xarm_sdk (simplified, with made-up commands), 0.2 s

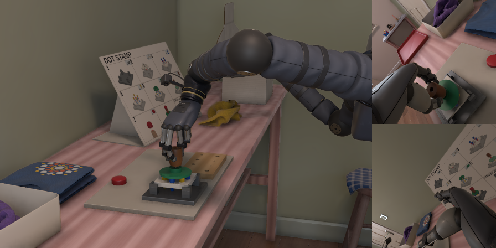R 597 -227 260, 14 99 6, 99 -14 -3, 96, tips 15 -12 123, 21 106 124, 4 106 125, -13 107 122, -28 104 102. L 522 330 119, -2 0 -100, -17 -99 0, 28, tips 14 -25 125, 23 -68 125, 6 -67 125, -10 -43 56, -22 -42 51. Base. Camera -49 1543 562, 39 -88 -26, -91 -41 0
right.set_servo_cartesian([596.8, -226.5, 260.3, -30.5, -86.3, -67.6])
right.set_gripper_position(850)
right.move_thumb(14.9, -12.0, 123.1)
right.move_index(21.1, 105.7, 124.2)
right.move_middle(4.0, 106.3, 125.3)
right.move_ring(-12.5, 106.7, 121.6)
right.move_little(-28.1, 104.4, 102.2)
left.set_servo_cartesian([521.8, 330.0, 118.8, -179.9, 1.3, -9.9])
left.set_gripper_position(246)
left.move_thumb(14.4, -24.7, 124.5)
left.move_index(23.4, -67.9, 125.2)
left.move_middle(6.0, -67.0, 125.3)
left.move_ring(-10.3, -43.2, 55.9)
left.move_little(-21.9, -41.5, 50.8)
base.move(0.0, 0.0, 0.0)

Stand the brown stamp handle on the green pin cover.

right.set_servo_cartesian([596.7, -226.5, 260.3, -30.3, -86.3, -67.8])
left.set_servo_cartesian([521.9, 329.9, 114.1, -180.0, 1.3, -9.9])
left.set_gripper_position(115)
left.move_thumb(14.4, -36.0, 122.2)
left.move_index(23.4, -64.1, 124.3)
left.move_middle(6.1, -60.5, 123.4)
left.move_ring(-10.4, -43.5, 55.7)
left.move_little(-21.4, -41.3, 51.0)
base.move(0.1, 0.0, 0.0)
